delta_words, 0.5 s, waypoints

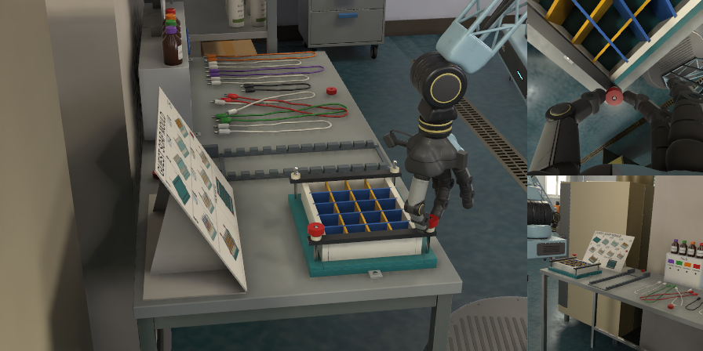R 306 750 1333, 3 100 4, 65 -5 76, 26, tips 0 -27 176, 30 96 176, 0 23 178, -30 95 177. Base. Camera 1736, -1 44 90, 100 2 0

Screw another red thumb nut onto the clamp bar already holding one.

R right 2 away 2 ccw 26 open 6t500496500i500500500m500504500r500500500 B500500500
